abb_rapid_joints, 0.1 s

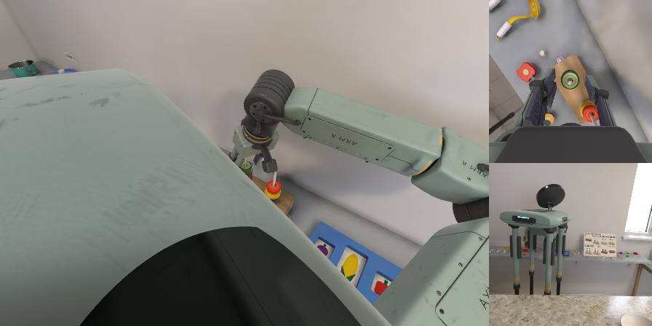R joints 5 100 -73 124 -86 82 -138, 438 406 143, 6 35 -93, 98 -18 0, 52. Torso joints 619. Base. Camera 202 68 551, 40 59 -70, 83 -56 0
MoveAbsJ [5.4,100.1,-72.8,124.2,-85.7,82.4,-138.3], vmax, fine, tool0;
g_MoveTo 52.0;
Set_torso [618.9];
Set_base [0.0,0.0,0.0];

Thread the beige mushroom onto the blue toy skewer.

MoveAbsJ [5.8,102.0,-69.5,122.6,-81.9,84.7,-139.6], vmax, fine, tool0;
